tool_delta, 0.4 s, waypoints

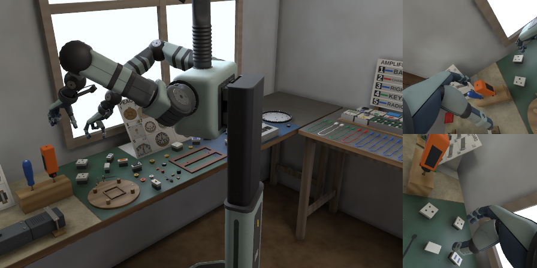R -473 619 1419, 1 100 0, -99 1 13, 56, tips 13 6 105, 20 74 106, 5 74 105, -9 34 55. L -512 475 1204, 0 100 0, 92 0 -38, 81, tips 13 11 103, 20 -89 104, 5 -89 105, -8 -34 56. Base. Camera 800, -1 40 92, 100 2 0

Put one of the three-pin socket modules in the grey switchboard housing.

R587548604499501482502t500499500i499500500m500501500r500499500 L499500500500500500500t500500500i500500500m500500500r500500500 B500500500
